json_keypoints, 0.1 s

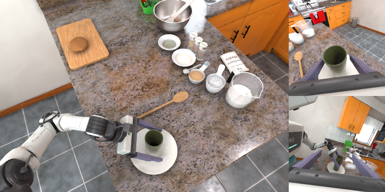R 344 -60 293, 20 98 -7, 97 -19 16, 128. L 488 186 89, 67 -38 -64, -50 -87 0, 106. Camera 346 -15 834, 23 48 -85, 88 -47 -3
{"right": {"points": [319.9, -176.9, 301.3, 272.7, -45.6, 281.0, 416.0, -73.9, 304.9]}, "left": {"points": [408.3, 231.8, 166.1, 456.8, 131.4, 89.2, 519.6, 240.2, 89.5]}}

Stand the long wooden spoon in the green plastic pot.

{"right": {"points": [319.8, -176.9, 301.4, 272.7, -45.6, 281.1, 416.0, -73.9, 305.0]}, "left": {"points": [408.0, 231.8, 166.6, 455.0, 128.7, 89.8, 521.1, 242.9, 90.2]}}
